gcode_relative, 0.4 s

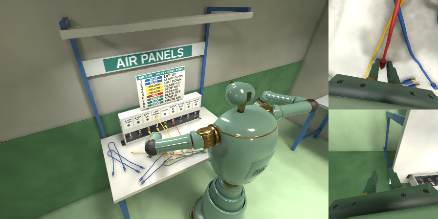R 327 -496 208, 41 12 -91, -26 97 1, 31. L 433 474 15, 11 28 -95, -93 37 1, 20. Base. Camera -469 731 1079, 76 -34 -55, -43 -90 -4

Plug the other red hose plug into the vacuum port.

T2 G91 G1 X-0.2 Y0.6 Z1.7 A0.0 B0.0 C0.0 S0.2
